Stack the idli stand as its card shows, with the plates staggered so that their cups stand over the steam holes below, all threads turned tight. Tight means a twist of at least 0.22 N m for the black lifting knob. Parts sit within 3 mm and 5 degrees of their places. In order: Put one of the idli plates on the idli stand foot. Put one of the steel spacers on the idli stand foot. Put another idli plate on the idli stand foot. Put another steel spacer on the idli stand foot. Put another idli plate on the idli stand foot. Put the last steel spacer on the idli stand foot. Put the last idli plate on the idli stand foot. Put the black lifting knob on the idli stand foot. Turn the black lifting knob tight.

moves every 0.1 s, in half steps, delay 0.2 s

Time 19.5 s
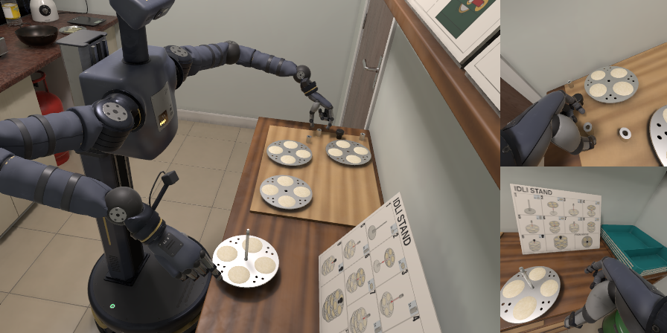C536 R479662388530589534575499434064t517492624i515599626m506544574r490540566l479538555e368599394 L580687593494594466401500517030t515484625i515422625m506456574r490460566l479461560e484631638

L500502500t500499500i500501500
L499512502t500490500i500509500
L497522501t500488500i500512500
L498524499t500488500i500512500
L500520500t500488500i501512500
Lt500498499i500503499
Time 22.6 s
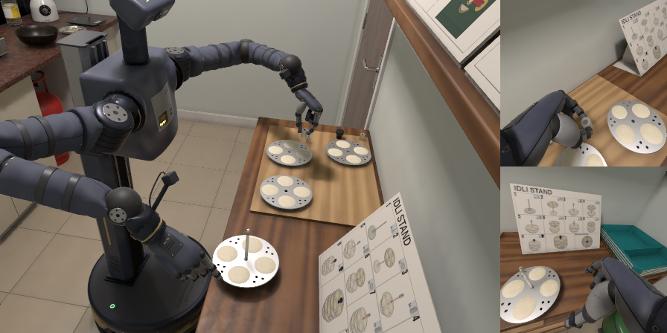C536 R479662388530589534575499434064t517492624i515599626m506544574r490540566l479538555e368599394 L551655525485594469411500545006t515468624i515439624m507455563r490458556l478458551e502624623

L458494401500514500500
L458498401498514499500
L458500401498514499500e535494421
L459500402500514500500
L459498402500512500500
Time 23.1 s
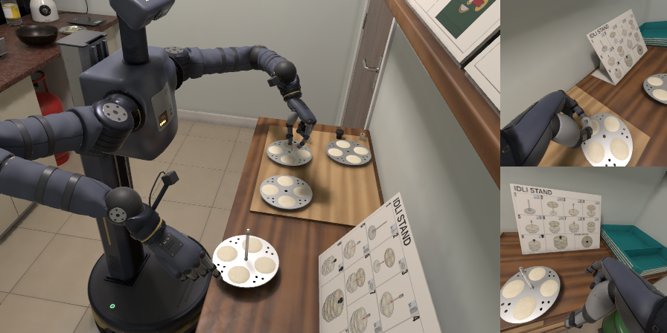C536 R479662388530589533575499434064t517492624i515599626m506544574r490540566l479538555e368599394 L541652501481594472417500555006t515468624i515439624m507455563r490458556l478458551e513623604

L457502403500512500500
L458500401498514499500
L459498402498514499500e512490408
L459498402500514500500
L458498401500514500500
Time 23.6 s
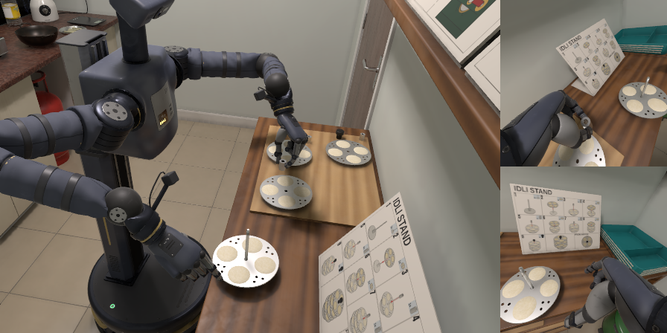C536 R479662388530589534575499434064t517492624i515599626m506544574r490540566l479538555e368598394 L528652472478594474425500566006t515468624i515439624m507455563r490458556l478458551e520622581

L458500401498512499500
L459500404498508499500
L459500404498506499500
L457500403500504500500e475474403
L458504405500502500500e469450409
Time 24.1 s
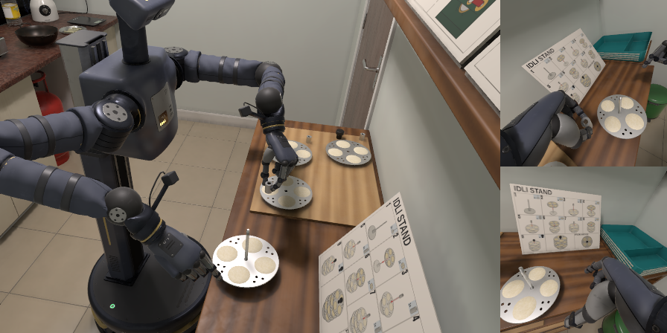C536 R479662388530589533575499434064t517492624i515599626m506544574r490540566l479538555e368599394 L517652446475594477433500574006t515468624i515439624m507455563r490458556l478458551e519621555

L461506412e465452418
L470514429e469480437
L480518450e476500454
L491518473
L496516489
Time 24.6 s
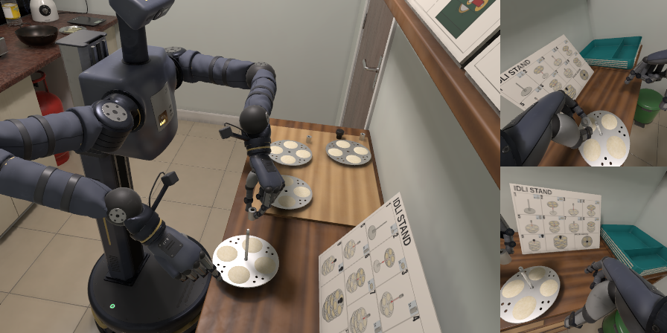C536 R479662388530589534575500434064t517492624i515599626m506544574r490540566l479538555e368599394 L507654422474594479435499576006t515468624i515439624m507455563r490458556l478458551e511613532

L501510498
hold
L499500502
hold
hold
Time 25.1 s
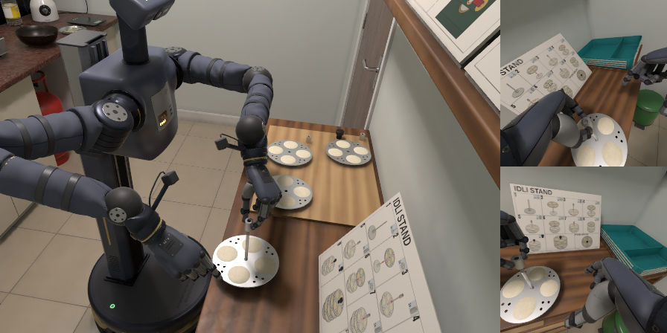C536 R479662388530589534575499434064t517492624i515599626m506544574r490540566l479538555e368599394 L505658418474594478435500576006t515468624i515439624m507455563r490458556l478458551e509615528

L499502502
L498506504
L498510504
L501512503
L500520500
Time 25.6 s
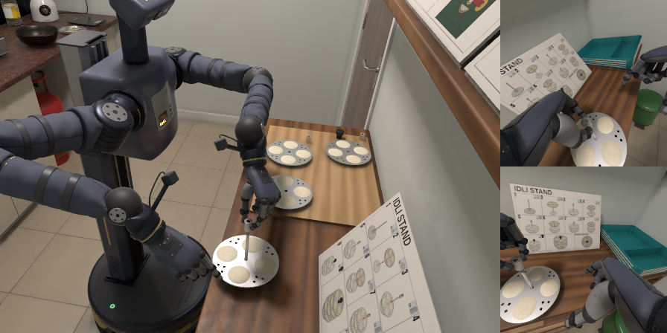C536 R479662388530589534575499434064t517492624i515599626m506544574r490540566l479538555e368599394 L505659418474594478435500576006t515468624i515439624m507455563r490458556l478458551e510615528

L500532500
L499548502
L499562502
L500568500e498552504
L500568500e496558500
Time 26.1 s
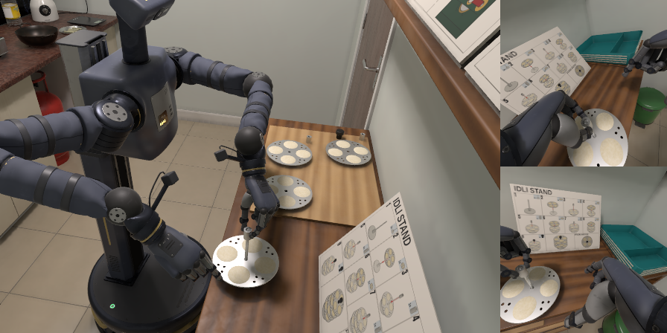C536 R479662388530589534575499434064t517492624i515599626m506544574r490540566l479538555e368599394 L505667418474594478435500576006t515468624i515439624m507455563r490458556l478458551e510619529

L500564500e494556504
L499558502e492556503
L499542502e492546503
L500524500e495524502
L500510500
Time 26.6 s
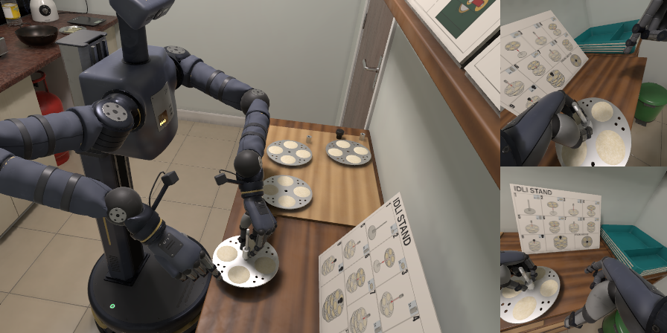C536 R479662388530589534575499434064t517492624i515599626m506544574r490540566l479538555e368599394 L505684418474594478435500576006t515468624i515438624m507455563r490458556l478458551e509634529

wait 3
Lt501493498i501507498
Lt499500500i500501500
Lt500502500i500499500
Lt500503500i500497500
Lt500504500i500496500
Lt500509500i500491500m500500502r500501502l500501501
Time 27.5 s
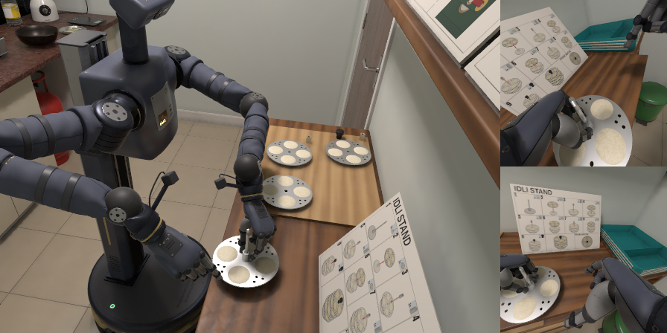C536 R479662388530589534575499434064t517492624i515599626m506544574r490540566l479538555e368599394 L505686418474594478435500576009t515469624i515437625m507455563r490458556l478458551e508637529

Lt500517500i500483500m500501507r500503503l501503503
Lt500523500i500477500m500502508r500501506l501502505
Lt500526500i500474500m500501507r500501504
Lt500520500m499500505r500500503
Li500490500r500500502l500499503
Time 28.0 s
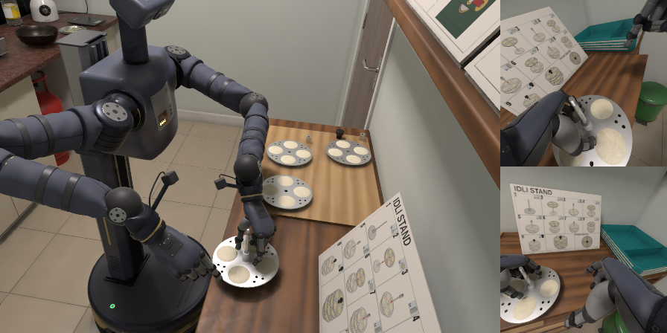C536 R479662388530589534575499434064t517492624i515599626m506544574r490540566l479538555e368599394 L505687418474594478435500576039t515490624i515415625m507457570r490460560l479461555e508637529

Lr500500502
Lm500500501r500500502l500500503
Lr500500502
Lr500500502
Lr500500502
L500490500
L500476500
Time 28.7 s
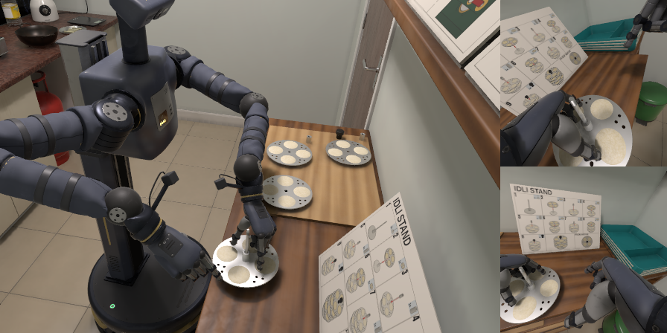C536 R479662388530589534575499434064t517492624i515599626m506544574r490540566l479538555e368599394 L505687418474594478435500576062t515506624i515401625m506456574r490460565l478461559e508637529

R503496508 L500454500
R511492523 L499432502
R522488545500498500500 L502422510
R532484565500494500500 L506430523e517458520
R542480581500490500500 L512448548500498500500e527466545
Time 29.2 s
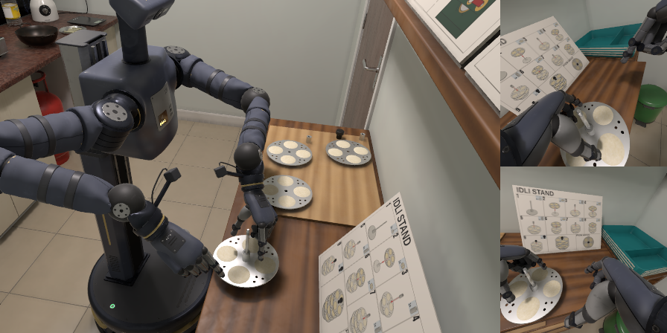C536 R481661391530589534575499434064t517492624i515599626m506544574r490540566l479538555e369599394 L505675419474594478435500576062t515506624i515401625m506456574r490460566l478461559e509633529

R549480591500486500500 L516462575499494502500e535480573
R550484596500482500500 L523472594499490502500e537488592
R551488599500478500500 L524474601497486501500
R551492599500476500500 L523474603497480501500
R549496598500476500500 L522472605499476502500
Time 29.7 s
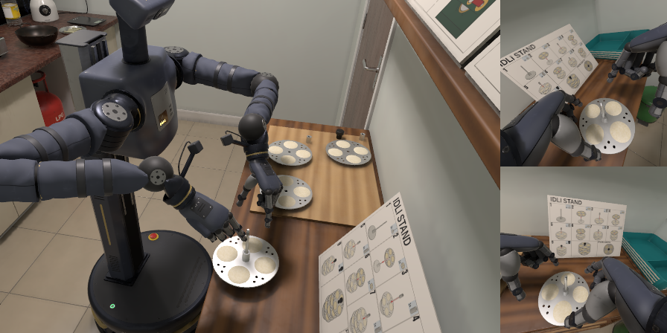C536 R492657414526589537582500443064t517492624i515599626m506544574r490540566l479538555e380607386 L509663436476594475430501572062t515506624i515401625m506456574r490460566l478461559e516625543

R549500598500476500500 L522474605499476502500e513488596
R551500599501478498500 L522476605499476502500e507484597
R552504597501478498500 L522478605499476502500e501488597
R552510597500478500500 L522482605499476502500e495492596
R552514597500478500500 L524486605497476501500e488494597
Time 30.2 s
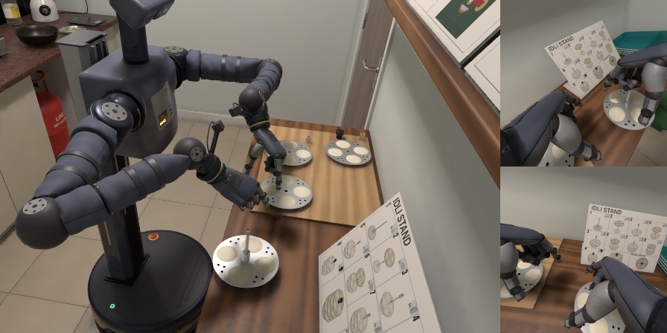C536 R505656441518589542593499462064t517492624i515599626m506544574r490540566l479538555e409625378 L515656463481593468417502555062t515506624i515401625m506456574r490460566l478461559e521623569

R549520598498476499500e619548535 L523490607497476501500
R548524597498476499500 L523492607499476502500
R549528596500478500500 L523496607499476502500
R548532593501478498500 L523502607497474501500
R548534593501478498500 L523504607497474501500
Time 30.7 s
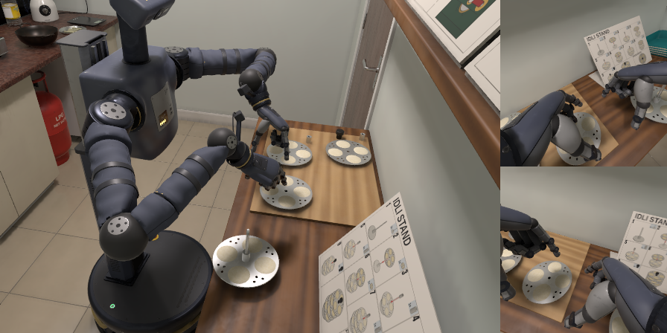C536 R519661467508589544599500483064t517492624i515599626m506544574r490540566l479538555e441639385 L521653491488592462406502535062t515506624i515401625m506456574r490460566l478461559e517621595

R548534593500478500500 L522508605499476502500e446502596
R549532594500478500500 L522512605499476502500e438496590
R549532594501478498500 L521520602497476501500
R548532593501478498500 L519528601497476501500
R548534593501480498500 L518538598497476501500
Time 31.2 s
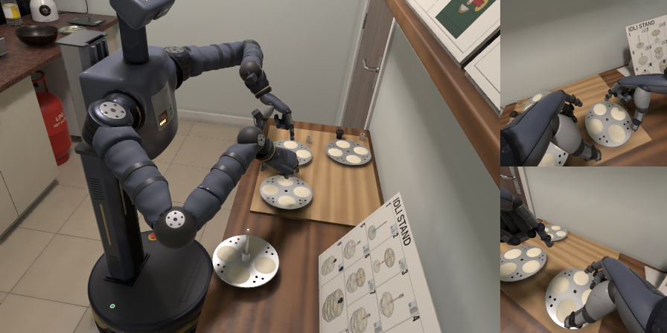C536 R532670492498589545600500504064t517492624i515599626m506544574r490540566l479538555e464648401 L528655519497591458401502513062t515506624i515401625m506456574r490460566l478461559e503623620

R549532591501482498500 L520542595497476501500
R549534591501488498500 L521548593497476501500
R549534591501492498500 L519552592499476502500
R541536583 L519552592499478502500
R534540566 L519552592497482501500
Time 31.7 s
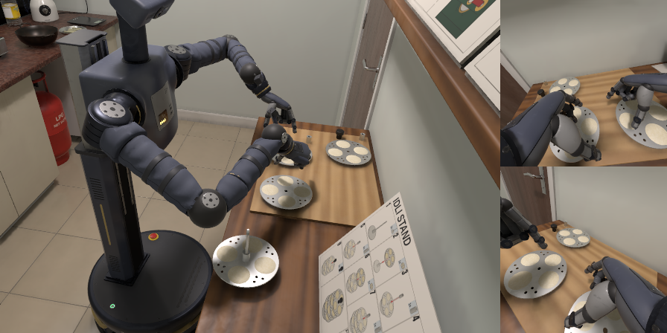C536 R544679517491589544598499520064t517492624i515599626m506544574r490540566l479538555e479651421 L533666544506590456400502490062t515506624i515401625m506456574r490460566l478461559e482625639

R523540543 L519552592498488499500
R514534521 L520550590500494500500
R506524505 L518552580
L515552565
L509546545
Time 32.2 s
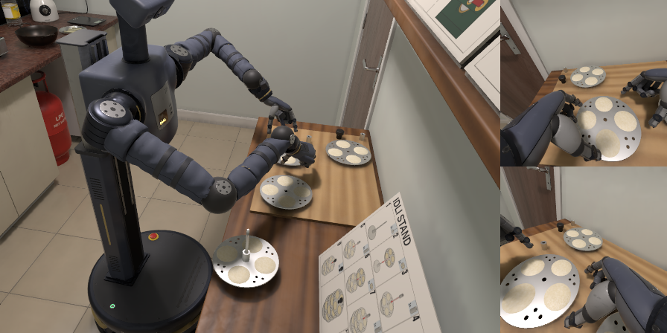C536 R551689530491589544598499521064t517492624i515599626m506544574r490540566l479538555e485654437 L539680569510589456402501479062t515506624i515401625m506456574r490460566l478461559e464622648

L505536522
R500500500 L500524509
hold
L500502500
hold
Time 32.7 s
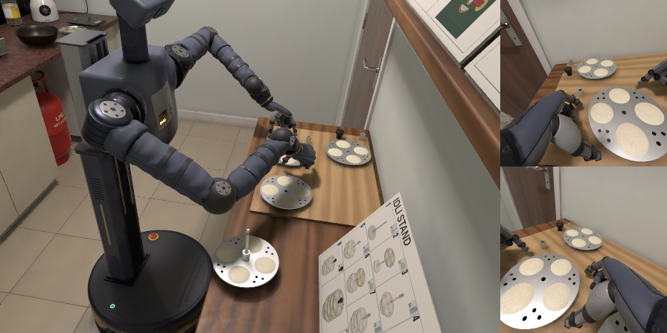C536 R551690530492589545598499521064t517492624i515599626m506544574r490540566l479538555e485655437 L541690577510589456402501479062t515506624i515401625m506456574r490460566l478461559e460621650

hold
Ll501502495
hold
hold
hold
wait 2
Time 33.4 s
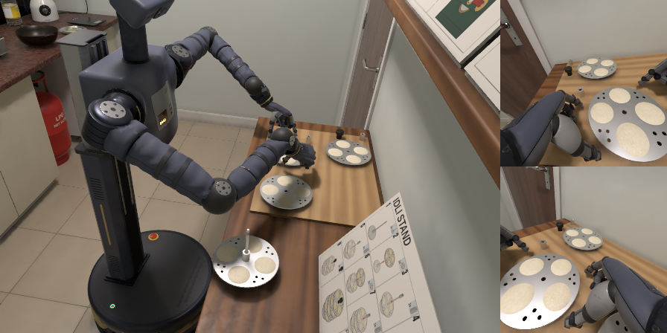C536 R551690530492589545598499521064t517492624i515599626m506544574r490540566l479538555e485655437 L541690577510589456402501479062t515506624i515401625m506456574r490460566l479463554e460621650

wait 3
R501512503500498500500 L500512496
R501524507500496500500 L500524491500498500500
R498528513 L502526487
R496522516 L503520486
R495512520 L504512484501500498500
R496504518501500498500 L503504481
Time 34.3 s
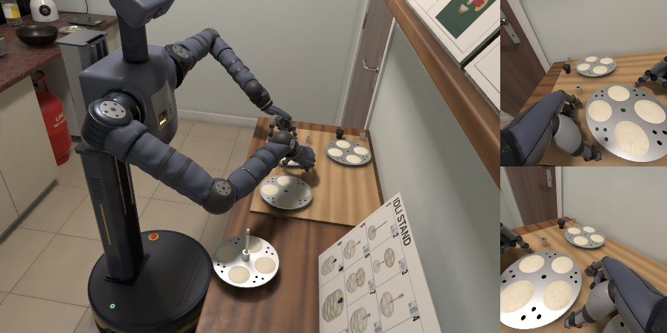C536 R551694531491589544597499522064t517492624i515599626m506544574r490540566l479538555e484656439 L541693576511589456402501478062t515506624i515401625m506456574r490460566l479463554e462623649

R496500516 L504500482
R496498516 L504500484
R496500513 L502500487
R496498512t504501500 L501498489t504498501
R496486509t505502501 L500486491t506498501
